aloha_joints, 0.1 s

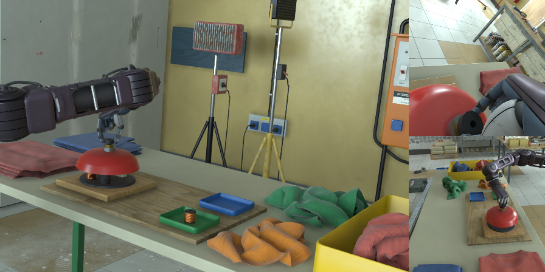R joints 100 20 -104 59 140 -81 -85, 536 -25 156, 0 0 -100, -47 88 0, 14, tips 13 21 104, 14 57 106, 6 37 53, -8 36 47, -18 35 43. Torso joints 569. Base. Camera -644 -1062 505, 84 51 -20, 53 -84 7
[1.746, 0.345, -1.811, 1.023, 2.451, -1.422, -1.480, 0.18, 0.013, 0.021, 0.104, 0.014, 0.057, 0.106, 0.006, 0.037, 0.053, -0.008, 0.036, 0.047, -0.018, 0.035, 0.043, 0.569, 0.000, 0.000, 0.000]

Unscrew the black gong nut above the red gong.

[1.753, 0.362, -1.815, 1.054, 2.444, -1.394, -1.451, 0.00, 0.015, 0.032, 0.101, 0.015, 0.043, 0.102, 0.006, 0.037, 0.053, -0.008, 0.036, 0.047, -0.018, 0.035, 0.043, 0.569, 0.000, 0.000, 0.000]
